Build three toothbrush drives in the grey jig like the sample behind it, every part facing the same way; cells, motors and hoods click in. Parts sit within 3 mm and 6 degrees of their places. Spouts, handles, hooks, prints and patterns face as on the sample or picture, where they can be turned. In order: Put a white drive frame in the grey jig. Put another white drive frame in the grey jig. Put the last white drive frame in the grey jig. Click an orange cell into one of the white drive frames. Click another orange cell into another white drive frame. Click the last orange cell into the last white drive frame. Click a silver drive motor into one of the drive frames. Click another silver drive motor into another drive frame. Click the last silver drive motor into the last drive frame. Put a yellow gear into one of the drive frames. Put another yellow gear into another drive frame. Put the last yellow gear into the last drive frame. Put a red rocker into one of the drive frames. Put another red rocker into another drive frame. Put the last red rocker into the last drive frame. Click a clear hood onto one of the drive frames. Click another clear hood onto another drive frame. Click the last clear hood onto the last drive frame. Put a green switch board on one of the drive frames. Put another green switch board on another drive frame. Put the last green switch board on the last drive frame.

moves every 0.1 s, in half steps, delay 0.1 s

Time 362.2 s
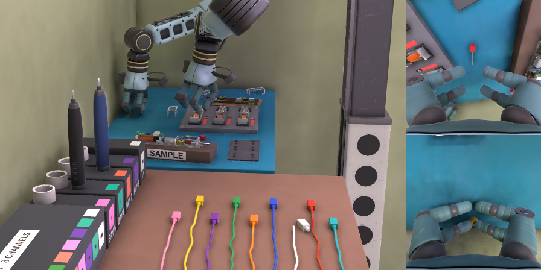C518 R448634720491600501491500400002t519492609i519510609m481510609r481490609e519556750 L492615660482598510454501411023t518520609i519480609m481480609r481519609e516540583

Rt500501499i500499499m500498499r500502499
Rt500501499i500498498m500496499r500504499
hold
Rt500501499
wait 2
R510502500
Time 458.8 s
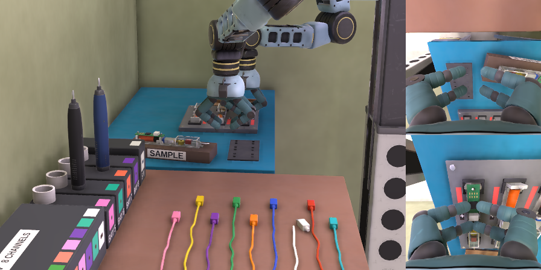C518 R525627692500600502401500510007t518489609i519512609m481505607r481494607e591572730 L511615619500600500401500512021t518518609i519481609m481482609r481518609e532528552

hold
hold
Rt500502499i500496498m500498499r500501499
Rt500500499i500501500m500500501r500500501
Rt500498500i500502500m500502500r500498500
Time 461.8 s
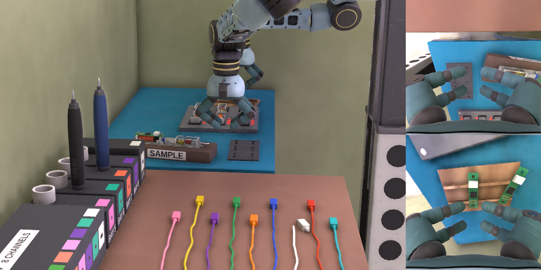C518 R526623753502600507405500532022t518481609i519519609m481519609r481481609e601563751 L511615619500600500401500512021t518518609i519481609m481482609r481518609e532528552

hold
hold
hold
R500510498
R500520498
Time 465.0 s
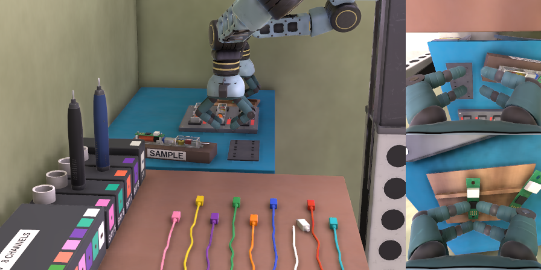C518 R526631753502600507405500532007t519488609i519512609m481506608r481494608e600564750 L511615619500600500401500512021t518518609i519481609m481482609r481518609e532528552

R483462481500466500500
R473446467500442500500
R458446450500414500500
R447458436500392500500
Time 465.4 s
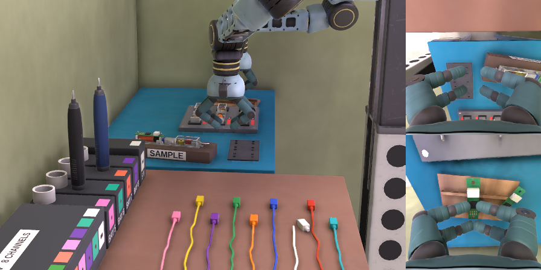C518 R521623748500600507400500501007t519488609i519512609m481506608r481494608e597563755 L511615619500600500401500512021t518518609i519481609m481482609r481518609e532528552

R443474424500380498500
R440484416498372498500
R442490412498370500500
R444494410498370500500
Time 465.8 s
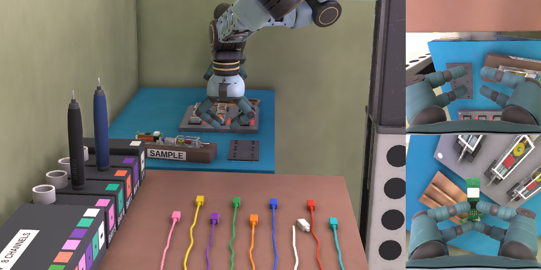C518 R511619734496600506427501432007t519488609i519512609m481506608r481494608e583562762 L511615619500600500401500512021t518518609i519481609m481482609r481518609e532528552

R448498406498370500500
R452500404498370500500
R456502402498370500500
R460504402498370500500e421500473
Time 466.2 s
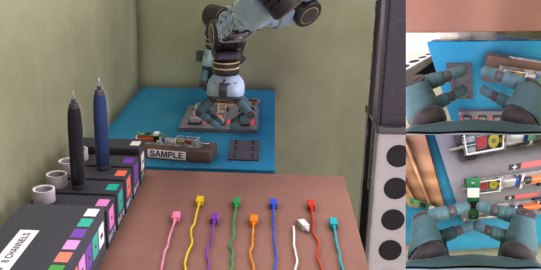C518 R503618719494600502487501401007t519488609i519512609m481506608r481494608e571562762 L511615619500600500401500512021t518518609i519481609m481482609r481518609e532528552

R464506401498370500500e423500467
R468508403498370500500e424496465
R472512407498370502500e424492463
R474512413498372502500e428490461
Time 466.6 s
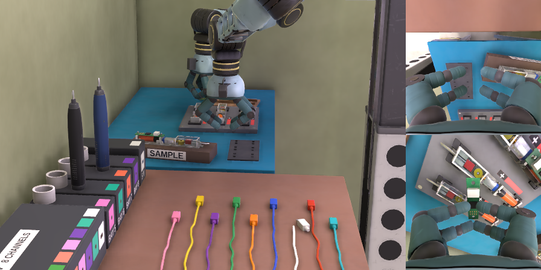C518 R496620700495600496569500427007t519488609i519512609m481506608r481494608e554561755 L511615619500600500401500512021t518518609i519481609m481482609r481518609e532528553

R479512425498384500500
R483512437498402500500
R490512456498430500500
R495512472498456502500
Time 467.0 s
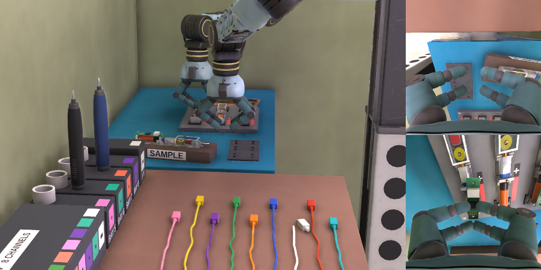C518 R493622689499600493597499477007t519488609i519512609m481506608r481494608e546560749 L510615619500600500401500512021t518518609i519481609m481482609r481518609e532528552

R500510488498478502500
R502510496
R502506500500498500500
hold
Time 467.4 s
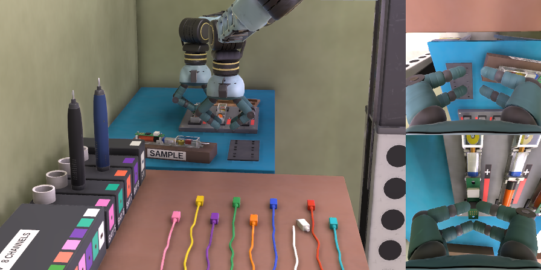C518 R492623686499600493600500491007t519488609i519512609m481506608r481494608e543559747 L511615619500600500401500512021t518518609i519481609m481482609r481518609e532528552

R502504500
hold
hold
hold
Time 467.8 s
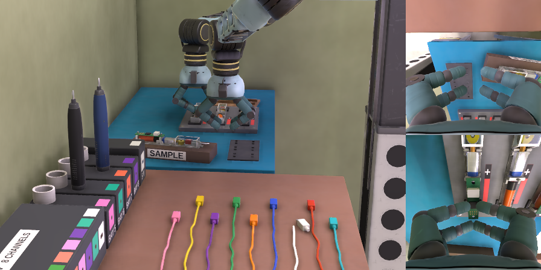C518 R492624686499600493600500491007t519488609i519512609m481506608r481494608e543559747 L511615619500600500401500512021t518518609i519481609m481482609r481518609e532528552

hold
R500504502
R500506502
R500510502
R502512502
R502514500
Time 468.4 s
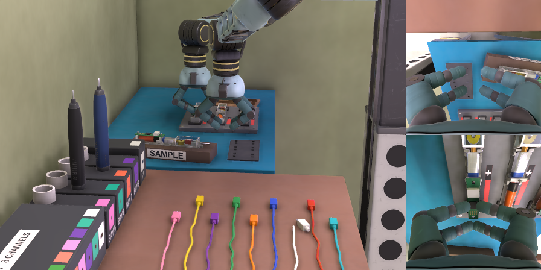C518 R492625686500600493600500491007t519488609i519512609m481506608r481494608e543559747 L510615619500600500401500512021t518518609i519481609m481482609r481518609e532528552

R502514500
hold
R502506500
hold
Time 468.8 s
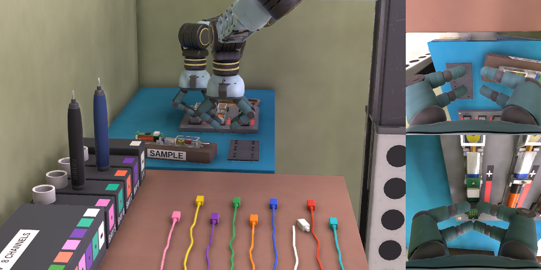C518 R492627686500600493600500491007t519488609i519512609m481506608r481494608e543560746 L510615619500600500401500512021t518518609i519481609m481482609r481518609e532528552

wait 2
Rt500502498i500496497m500498498r500502498
Rt500499500i500500499m500499500r500499500
Rt500498500i500502500m500502500r500498500
Rt500496500i500505500m500504500r500496500
R502500502t500492500i500509500m500512500r500489500
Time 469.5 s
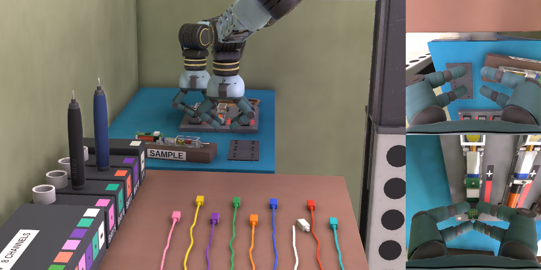C518 R492627686499600493600500491009t519487609i519513609m481507608r481492608e543560746 L510615619500600500401500512021t518518609i519481609m481482609r481518609e532528552

Rt500495500i500506500
Rt500497500
Rm500504500
hold
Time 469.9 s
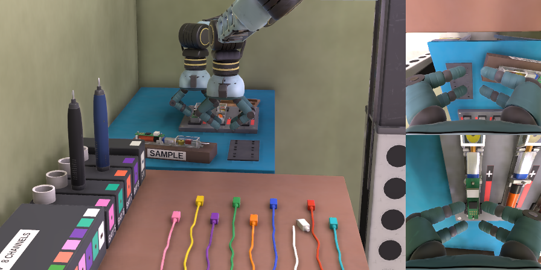C518 R492627686499600493600500491022t519481609i519519609m481517609r481483609e543560746 L511615619500600500401500512021t518518609i519481609m481482609r481518609e532528552

Rr500499501
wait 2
R502494502500506500500
R500486508500514502500
R501472522500534502500
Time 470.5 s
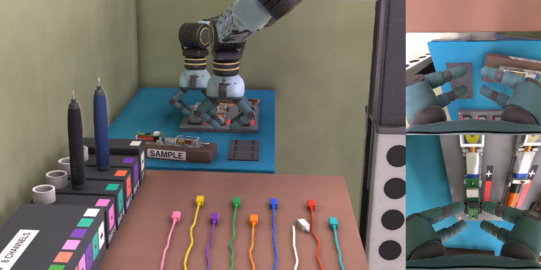C518 R492625687499600493599500488022t519481609i519519609m481519609r481481609e543560747 L510615619500600500401500512021t518518609i519481609m481482609r481518609e532528552

R500464538500558500500
R500466558500588500500
R501476572500610500500
R503484584500622500500
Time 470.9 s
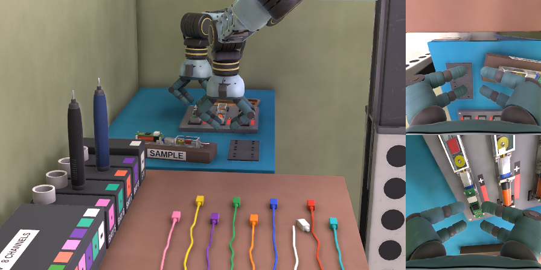C518 R492620694496600494588500452022t519481609i519519609m481519609r481481609e547560751 L510615619500600500401500512021t518518609i519481609m481482609r481518609e532528552

R506488590500628500500e559512526
R510492594500630500500
R514496596500632500500
R518498595500632500500
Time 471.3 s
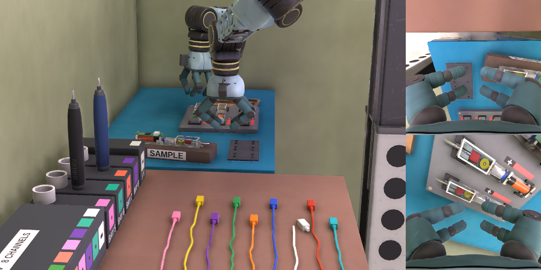C518 R493618709493600498529500404022t519481609i519519609m481519609r481481609e557562756 L511615619500600500401500512021t518518609i519481609m481482609r481518609e532528552

R522500597500632500500
R526500595500630500500
R530502593500630500500
R534506591500630498500e556514488
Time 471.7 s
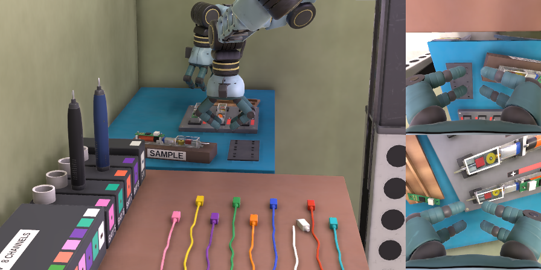C518 R496617726493600503452499413022t519481609i519519609m481519609r481481609e567563759 L511615619500600500401500512021t518518609i519481609m481482609r481518609e532528552

R536508587502632498500
R539510582502632498500
R541512578502630500500
R541514574502628500500
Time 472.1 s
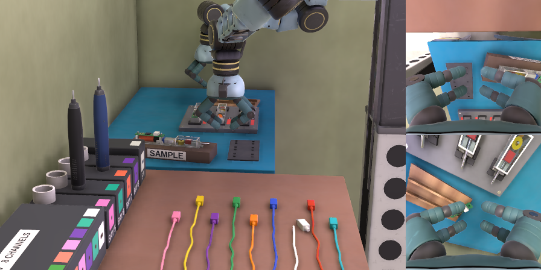C518 R502618742498600506403500474022t519481609i519519609m481519609r481481609e577565756 L511615619500600500401500512021t518518609i519481609m481482609r481518609e532528552

R539516568500624500500
R534514557500608500500
R526514543502588500500
R517516525502558500500
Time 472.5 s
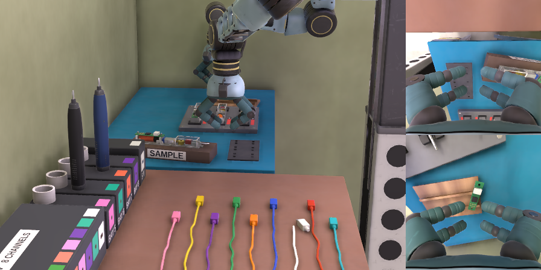C518 R509620754502600505410500544022t519481609i519519609m481519609r481481609e584568750 L511615619500600500401500512021t518518609i519481609m481482609r481518609e532528552

R510522512502532500500
R506520504500514500500
R502516502
hold
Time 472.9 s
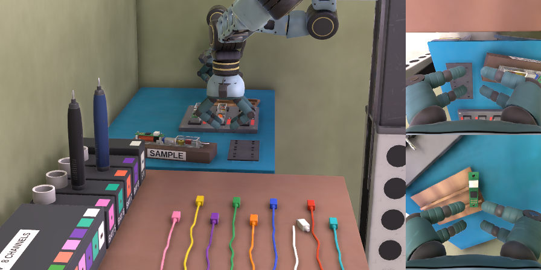C518 R511623756504600505421500562022t519481609i519519609m481519609r481481609e585569746 L511615619500600500401500512021t518518609i519481609m481482609r481518609e532528552

hold
hold
hold
R500510498
R500520498502498498500
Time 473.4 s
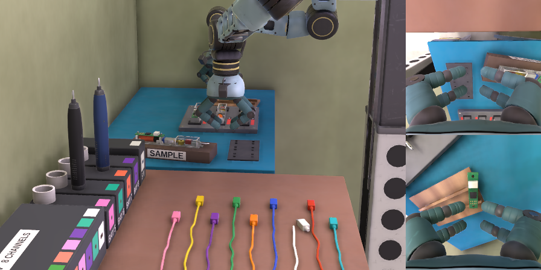C518 R510624756504600505421500562022t519481609i519519609m481519609r481481609e585569746 L511615619500600500401500512021t518518609i519481609m481482609r481518609e532528552

R500532498
R500538500
R500534500
R500524500
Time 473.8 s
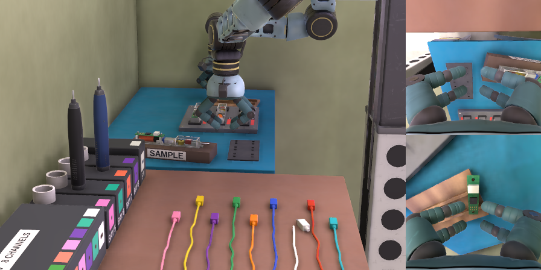C518 R510629756505600506421500561022t519481609i519519609m481519609r481481609e584570746 L511615619500600500401500512021t518518609i519481609m481482609r481518609e532528552

R500512500
hold
hold
Rt500505500i500495500m500496501r500505500
hold
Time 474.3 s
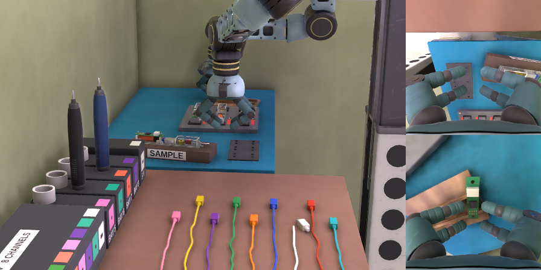C518 R510631756505600506421500561022t519481609i519519609m481519609r481481609e583570745 L511615619500600500401500512021t518518609i519481609m481482609r481518609e532528552

Rt500505500i500495500m500495500r500505500
Rt500505500i500495500m500495500r500505500
Rt500505500i500495500m500495500r500505500
Rt500505500i500495500m500495500r500505500
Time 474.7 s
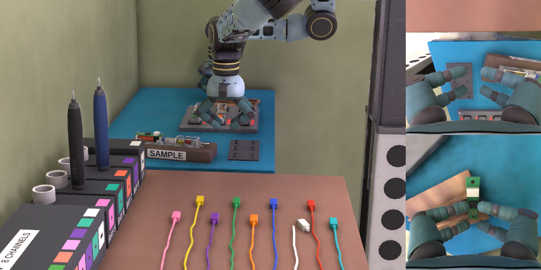C518 R510631756505600506421500561009t519488609i519513609m481513609r481487609e583570745 L511615619500600500401500512021t518518609i519481609m481482609r481518609e532528552

R502504500t501500500i500497500m500495500r500505500
Rt500500499i500500499m500495500r500505500
Rm500495500r500505500
Rt500503499i500497499m500499499r500501499
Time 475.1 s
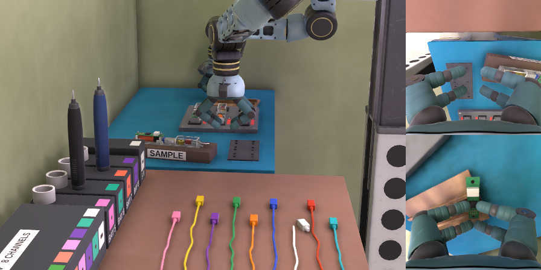C518 R510631756504600506421500561008t519488609i519512609m481507609r481493610e583570745 L511615619500600500401500512021t518518609i519481609m481482609r481518609e532528552

Rt500504498i500495497m500498496r500503496
Rt500505497i500492496m500495495r500505495
hold
Rm500496497r500504497
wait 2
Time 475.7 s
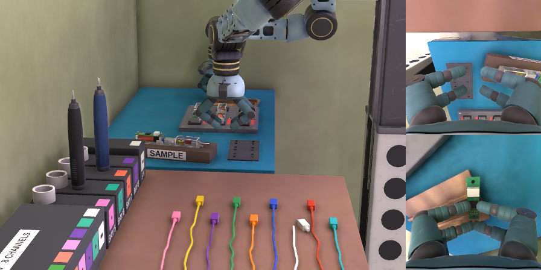C518 R510631756504600506421500561007t519489609i519512609m481506607r481494608e583570745 L511615619500600500401500512021t518518609i519481609m481482609r481518609e532528552

R500494498500494500500
R500482492500484500500
R495458480500460500500
R493442466500434500500
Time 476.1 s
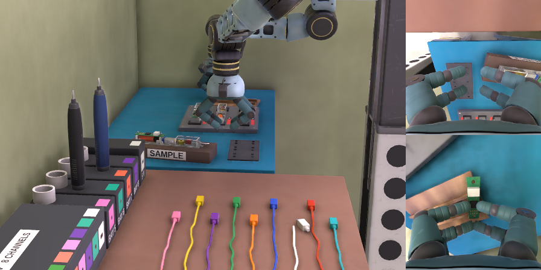C518 R510628755504600506415500553007t519489609i519512610m481506607r481494608e584569747 L511615619500600500401500512021t518518609i519481609m481482609r481518609e532528552

R488446448500404500500
R483462433500382498500
R481478423500368498500
R480486415498362498500
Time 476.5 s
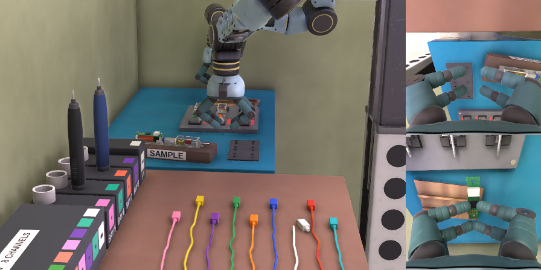C518 R507620744499600508400500491007t519489609i519512610m481506607r481494608e582566754 L511615619500600500401500512021t518518609i519481609m481482609r481518609e532528552

R484492411498360498500
R486496404498360500500
R490498402498362500500
R492500398498362500500e450492508
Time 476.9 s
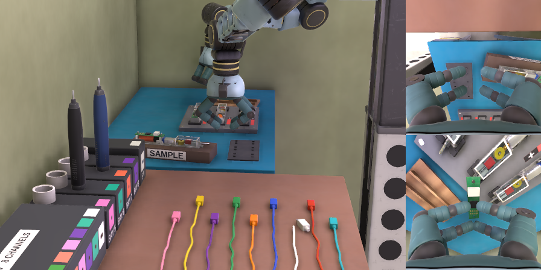C518 R504618730494600506433500426007t519489609i519512610m481506607r481494608e577564759 L511615619500600500401500512021t518518609i519481609m481482609r481518609e532528552

R496502396498360498500e448494500
R500506396498360498500e446496494
R506508396498360498500e444496490
R508510398498360500500e443496484
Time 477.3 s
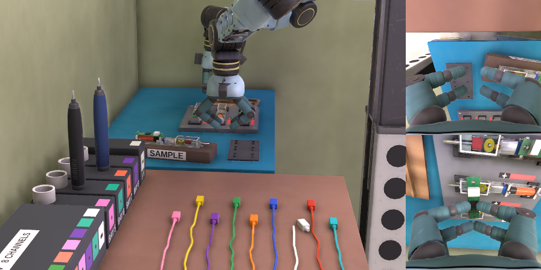C518 R503619712493600500510501401007t519489609i519512610m481506607r481494608e568562760 L511615619500600500401500512021t518518609i519481609m481482609r481518609e532528552

R514512397498362500500
R516512403498364500500
R520512411498372500500i500492494
R519512427498386500500
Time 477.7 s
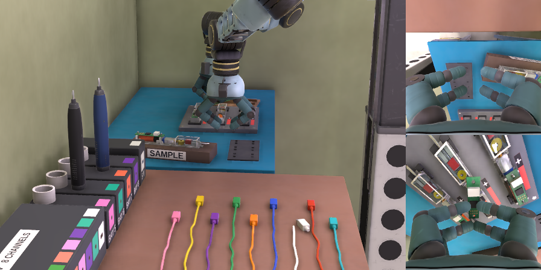C518 R505621694496600495581500441007t519489609i519512610m481506607r481494608e558562756 L511615619500600500401500512021t518518609i519481609m481482609r481518609e532528553

R516514447498416500500
R511514466500446500500
R507512484500472500500
R504510494
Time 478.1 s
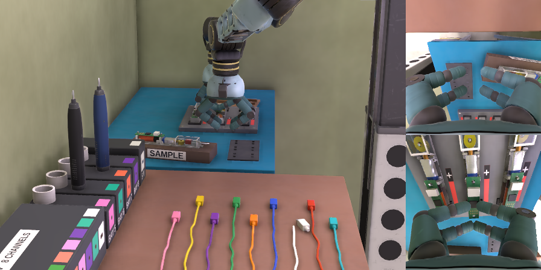C518 R508623685499600494599500488007t519489609i519512610m481506607r481494608e550561752 L510615619500600500401500512021t518518609i519481609m481482609r481518609e532528553

hold
hold
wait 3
R502504500
R502508500
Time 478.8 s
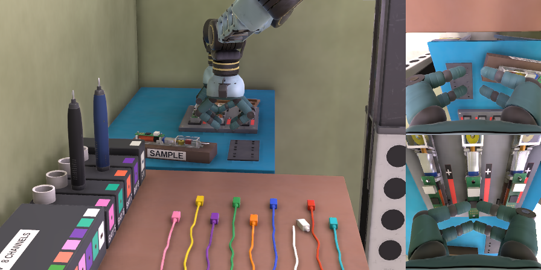C518 R508624684499600493599500489007t519489609i519512610m481506607r481494608e550561752 L511615619500600500401500512021t518518609i519481609m481482609r481518609e532528552

R502512500
R502514500
R502514500
R502514500
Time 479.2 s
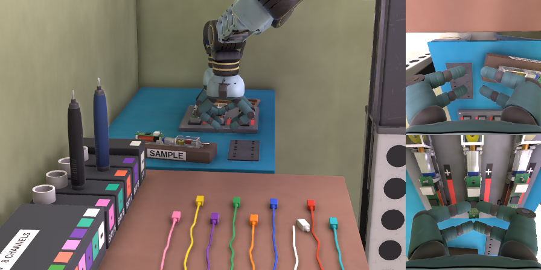C518 R508625684499600493599500489007t519489609i519512610m481506607r481494608e550561751 L511615619500600500401500512021t518518609i519481609m481482609r481518609e532528552

R502512500
hold
hold
hold
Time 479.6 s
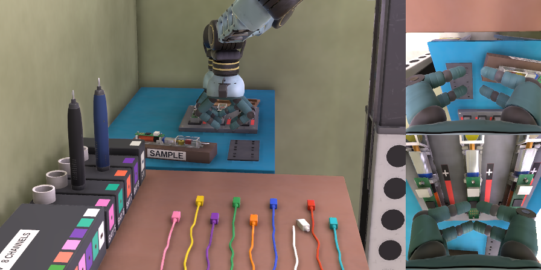C518 R508627684499600493599500489007t519489609i519512609m481506607r481494608e551562751 L511615619500600500401500512021t518518609i519481609m481482609r481518609e532528552

Rt500502499i500496497m500498499r500502499
Rt500501500i500500501m500500501r500500501
Rt500498500i500502500m500502500r500498500
Rt500495500i500505500m500504499r500496499
Rt500490500i500510500m500511500r500489500
Rt500494500i500508500r500489501
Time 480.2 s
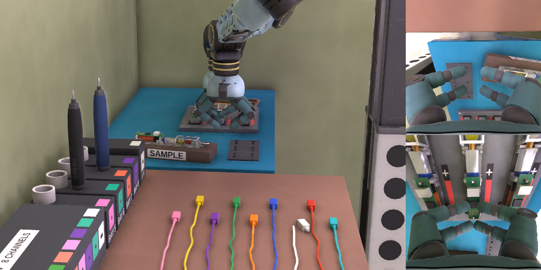C518 R508627684499600493599500489011t519487609i519514609m481508608r481492608e551562751 L511615619500600500401500512021t518518609i519481609m481482609r481518609e532528552

Ri500503500m500508501
hold
hold
Ri500499500
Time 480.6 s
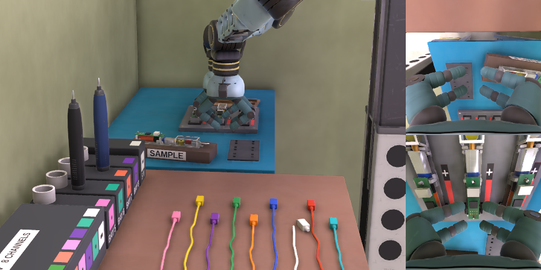C518 R508627684499600493599500489023t519481609i519520609m481519609r481481609e551562751 L511615619500600500401500512021t518518609i519481609m481482609r481518609e532528552

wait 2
R502494506t500491503i500509503m500509504r500491503 L502494500t500509503i500491503m500490503r500509503
R503484516t500481512i500517511m500517512r500483511 L502484500t500519512i500480513m500479513r500521513
R504460538 L502466500i500481512
R507436562t500489507i500513508m500513508r500487508 L502452502
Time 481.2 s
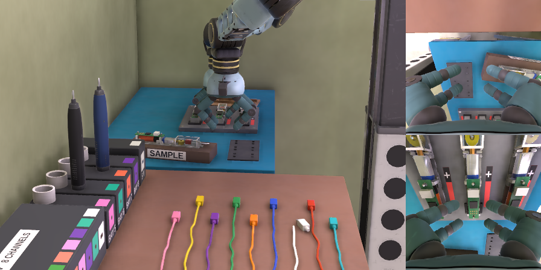C518 R508624687499600493599500489051t519465619i519532618m481532618r481468618e551561754 L511612618500600500401500512051t519534619i519467619m481467619r481534619e532527552

R509414584i500507504 L502454502t500505503
R512404596t500499501r500496502 L502464502
R512408586e525452573
R509418568 Le496492500
